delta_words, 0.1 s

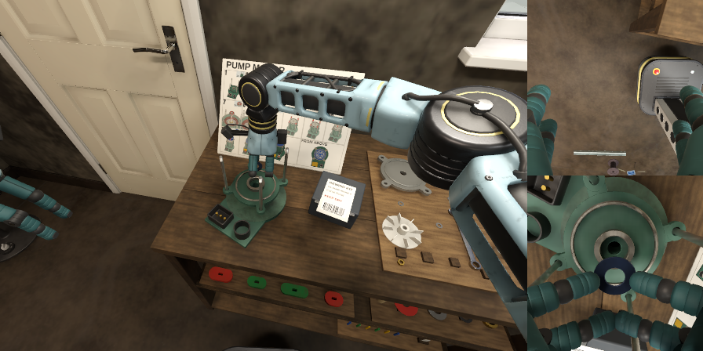R -1 431 402, 1 100 0, 8 0 100, 21, tips 19 -19 109, 19 19 109, -19 6 108, -19 -6 108. L -390 317 184, 0 100 1, 100 0 -3, 112, tips 19 66 131, 19 -66 131, -19 -66 131, -19 66 131. Base. Head 2 48. Camera 557, 0 75 66, 100 0 0

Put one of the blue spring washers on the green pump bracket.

R left 1 down 28 tipaway 0 close 15t500503499i500496498m500499499r500501499 L right 0 tipaway 0 B500500500
